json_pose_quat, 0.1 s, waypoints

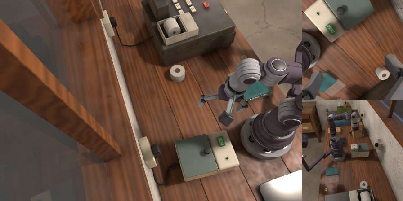R 187 93 300, 15 3 -99, 93 33 16, 92. Camera 173 380 878, 31 -35 -89, -88 -46 -12
{"arm": {"position": [0.187, 0.093, 0.300], "rotation": [0.054, 0.575, 0.814, 0.057], "gripper": 0.092}}

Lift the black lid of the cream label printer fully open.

{"arm": {"position": [0.192, 0.117, 0.276], "rotation": [0.014, 0.691, 0.721, 0.060]}}
